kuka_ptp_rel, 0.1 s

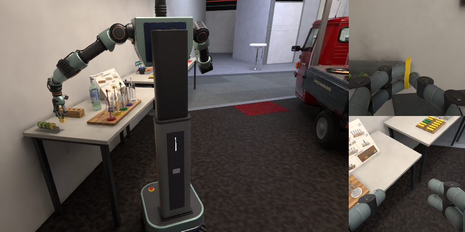R joints 31 24 126 34 -102 98, 580 -259 1298, 75 17 -64, 23 -97 0, 57, tips 0 -38 145, 12 37 146, -12 36 146. L joints -9 61 63 65 -70 29, 322 670 897, -3 3 -100, -61 -79 0, 2, tips 0 10 145, 12 -9 146, -12 -9 146. Torso joints 867. Base. Camera -1189 306 1430, 89 -26 -38, -29 -96 -2

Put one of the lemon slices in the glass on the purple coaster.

R: PTP_REL {A1 -0.01, A2 0.00, A3 0.05, A4 0.00, A5 -0.03, A6 0.02}
R: GRIP(57.6)
L: PTP_REL {A1 2.34, A2 -2.62, A3 2.43, A4 -4.80, A5 -3.23, A6 2.33}
L: GRIP(0.0)
